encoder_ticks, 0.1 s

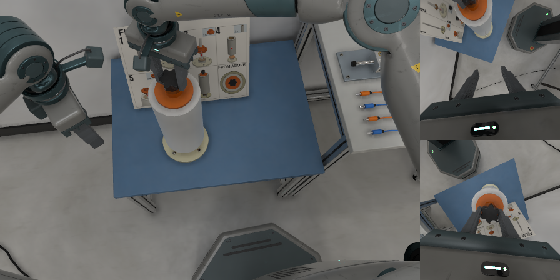R joints 121 -14 -117 68 -48 74 103, 580 188 422, 0 0 -100, 57 82 0, 49. L joints 124 65 -102 118 111 -100 -13, 473 368 476, 0 0 -100, -92 -39 0, 66. Torso joints 662. Camera 180 165 1096, 33 -5 -94, -19 -98 -1
3424,1893,716,2824,1505,2889,3217,49,3459,2786,884,3395,3312,915,1898,66,662

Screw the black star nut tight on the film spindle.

3461,1873,652,2824,1584,2852,3547,40,3459,2786,884,3395,3312,915,1898,66,662
